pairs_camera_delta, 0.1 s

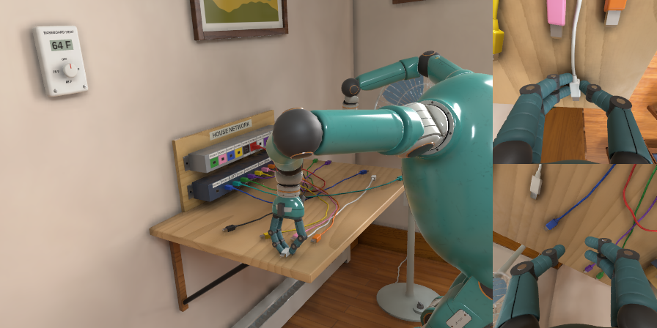R 410 -75 1695, 6 92 39, -100 7 -2, 29, tips 0 -24 146, 12 23 147, -12 23 146. L 111 224 1134, 0 98 20, 79 12 -60, 9, tips 0 14 145, 12 -11 146, -12 -13 147. Base. Camera 553, -9 -96 -27

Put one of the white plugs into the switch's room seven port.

R: position x=-1 y=+0 z=+0 grip=+1 thumb thumb_x=+0 thumb_y=-1 thumb_z=+0 index index_x=+0 index_y=+1 index_z=+0 middle middle_x=+0 middle_y=+0 middle_z=+0 | L: position x=+0 y=+4 z=+0 rotation rx=-0.3 ry=+0.0 rz=+0.0 grip=-9 thumb thumb_x=+0 thumb_y=-16 thumb_z=-7 index index_x=+0 index_y=+11 index_z=-5 middle middle_x=+0 middle_y=+15 middle_z=-6 | base forward=+0 left=+0 turn_left=+0.0
